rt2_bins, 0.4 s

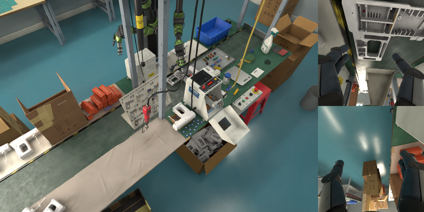R -4 -461 994, -4 -30 -95, 99 -14 0, 126, tips 0 -75 146, 12 74 147, -12 74 147. L 456 -126 814, 1 -39 -92, 100 4 -1, 101, tips 0 59 146, 12 -59 147, -12 -59 147. Base. Camera 1433 -1156 2251, -45 37 -81, 64 77 0

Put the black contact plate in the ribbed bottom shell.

0 128 128 128 128 128 128 0 128 128 128 128 128 128 128 128 128 128 166 132 136 139 157 103 128 118 128 128 139 128 128 139 128 128 128 128
